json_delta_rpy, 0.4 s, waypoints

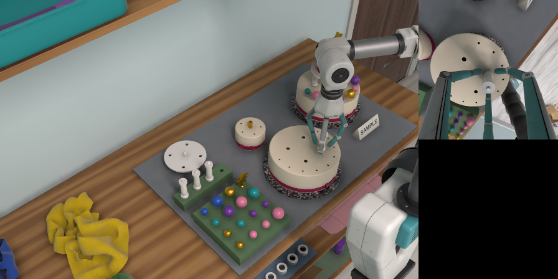R 377 -227 125, -1 0 -100, -100 -2 1, 34, tips 0 -23 200, 20 12 200, -20 12 199. Camera -177 645 1158, 56 -44 -71, -65 -76 -4

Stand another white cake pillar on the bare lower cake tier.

{"arm": {"position": {"x": 4.2, "y": 6.2, "z": 75.3}, "thumb": {"thumb_x": 0.0, "thumb_y": -0.1, "thumb_z": 0.0}, "index": {"index_x": 0.2, "index_y": 0.0, "index_z": -0.1}, "middle": {"middle_x": -0.2, "middle_y": 0.0, "middle_z": -0.1}}}
